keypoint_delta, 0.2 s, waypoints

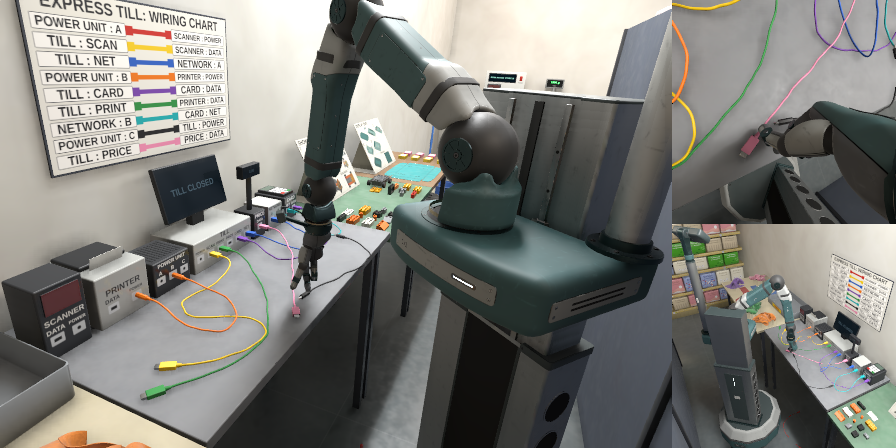R -36 491 853, 5 80 -60, -7 60 80, 0, tips 54 53 113, 20 45 119, 5 37 70. Base. Camera 1343, 2 36 93, 100 -5 0

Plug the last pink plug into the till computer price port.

R494520480502500500501500500t500500500i500499500m500500500 B500500500
